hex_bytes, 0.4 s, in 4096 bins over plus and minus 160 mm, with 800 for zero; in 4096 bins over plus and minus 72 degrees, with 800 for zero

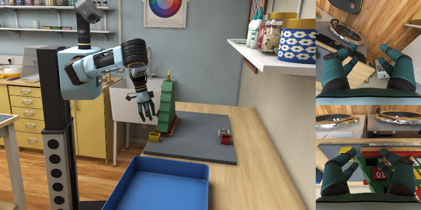R -36 433 1198, 27 96 -5, 20 0 98, 50, tips 18 -33 131, 19 33 131, -19 33 131, -19 -34 131. L -139 336 1686, -1 100 0, -37 0 93, 50, tips 19 33 131, 19 -33 131, -19 -33 131, -19 33 131. Base. Camera 1417, 1 30 95, 100 -2 0

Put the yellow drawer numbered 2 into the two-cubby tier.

7B58048138008008008FD8008008008008008008008008008008008007FE804802800800800905800800800800800800800800800800800800800800800
